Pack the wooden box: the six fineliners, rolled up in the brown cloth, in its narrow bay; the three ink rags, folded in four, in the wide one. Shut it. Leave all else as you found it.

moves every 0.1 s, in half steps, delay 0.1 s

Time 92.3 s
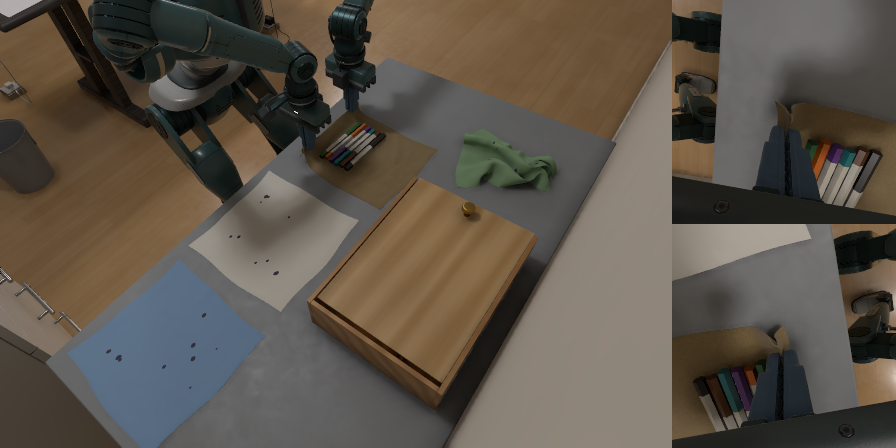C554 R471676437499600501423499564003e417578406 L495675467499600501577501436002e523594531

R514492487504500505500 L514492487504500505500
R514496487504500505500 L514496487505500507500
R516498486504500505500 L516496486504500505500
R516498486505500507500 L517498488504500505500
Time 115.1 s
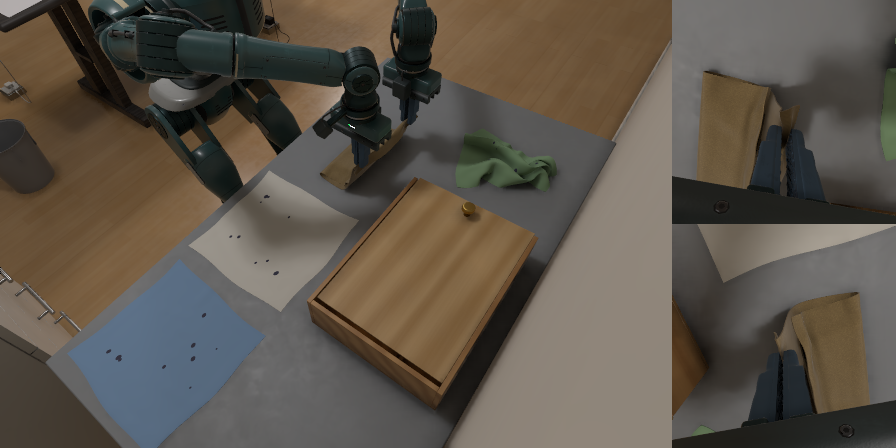C554 R500665412500600500423500564002e427591404 L525664442500600501577500436007e519599515

hold
hold
hold
hold
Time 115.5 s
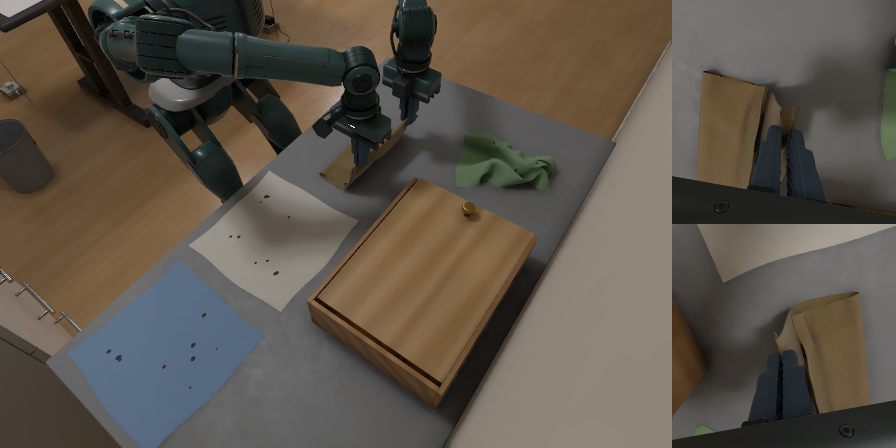C554 R500665412500600500423500564002e427591404 L525664442500600501577500436007e519599516

hold
hold
hold
hold
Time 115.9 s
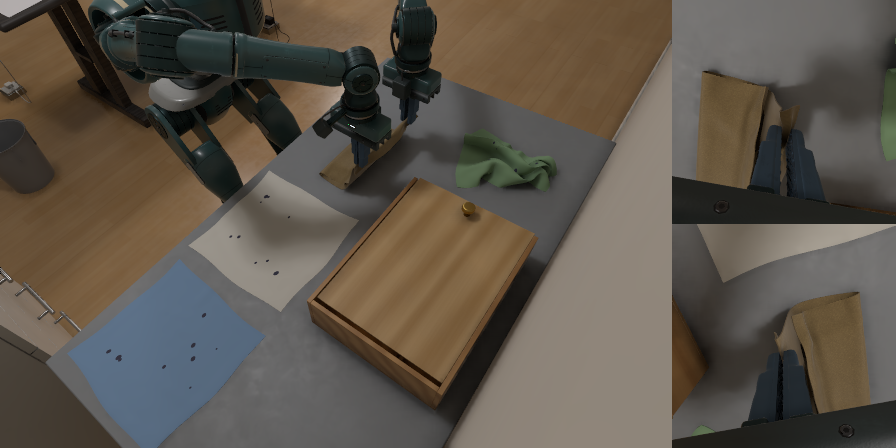C554 R500665412500600500423500564002e427591404 L525664442500600501577500436007e519599516

R497496503 L496496502
R495492504 L493492505
R492488508 L491488509498500501500
R488488512 L487490510
